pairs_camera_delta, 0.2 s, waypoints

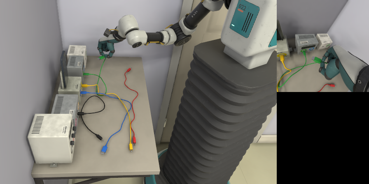R -163 -169 1192, -18 83 54, -73 -47 49, 0, tips 18 37 106, 19 52 108, 6 44 65, -10 42 57, -22 42 52. Base. Camera 786, 9 -76 -65

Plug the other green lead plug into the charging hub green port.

position x=-3 y=-6 z=+11 rotation rx=-2.0 ry=+4.2 rz=+8.7 thumb thumb_x=+1 thumb_y=+3 thumb_z=-1 index index_x=+1 index_y=-4 index_z=-2 middle middle_x=+0 middle_y=+0 middle_z=+0 ring ring_x=+0 ring_y=+1 ring_z=+0 little little_x=+1 little_y=-1 little_z=+0 | base forward=+0 left=+0 turn_left=+0.0
